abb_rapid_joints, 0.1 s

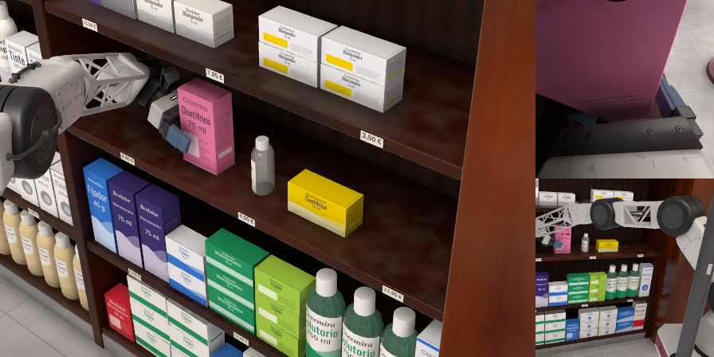R joints -43 49 44 23 -56 104 -53, 917 629 61, 21 -90 -38, -97 -23 0, 85. Camera 120 -687 1036, 48 66 -58, 80 -60 -2
MoveAbsJ [-43.0,49.4,43.8,23.1,-56.0,104.4,-53.4], vmax, fine, tool0;
g_MoveTo 84.9;

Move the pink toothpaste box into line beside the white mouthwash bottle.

g_MoveTo 93.7;
